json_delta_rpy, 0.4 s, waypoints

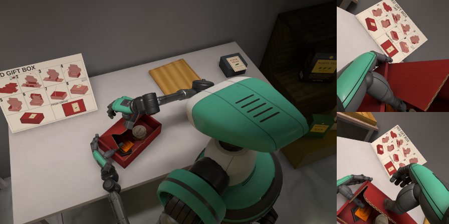R 484 58 256, 22 4 -98, 96 16 22, 44, tips 15 20 124, 21 78 125, 4 78 125, -13 79 122, -27 81 109. L 541 95 91, 36 -93 -7, -93 -36 -1, 96, tips 11 14 122, 22 -106 124, 4 -106 126, -12 -108 121, -28 -105 102. Base. Camera -86 480 1174, 38 -49 -78, -78 -62 1

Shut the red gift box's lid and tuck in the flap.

{"right": {"position": {"x": -13.3, "y": 0.3, "z": -48.7}, "rotation": {"roll": -0.4, "pitch": -0.3, "yaw": 0.5}, "grip": 0.54, "thumb": {"thumb_x": 0.0, "thumb_y": -8.8, "thumb_z": 1.5}, "index": {"index_x": 0.0, "index_y": 0.2, "index_z": 0.0}, "middle": {"middle_x": 0.0, "middle_y": -0.2, "middle_z": 0.2}, "ring": {"ring_x": 0.0, "ring_y": -0.2, "ring_z": 0.0}, "little": {"little_x": -0.8, "little_y": 0.6, "little_z": -0.2}}, "left": {"position": {"x": 0.6, "y": 1.0, "z": 1.6}, "rotation": {"roll": -0.1, "pitch": 0.4, "yaw": -0.1}, "thumb": {"thumb_x": 6.4, "thumb_y": -2.8, "thumb_z": 1.3}, "index": {"index_x": -0.7, "index_y": -0.8, "index_z": 0.3}, "middle": {"middle_x": -0.1, "middle_y": -0.1, "middle_z": 0.0}, "ring": {"ring_x": -1.0, "ring_y": 1.1, "ring_z": -0.2}, "little": {"little_x": 0.0, "little_y": -0.4, "little_z": 0.5}}}
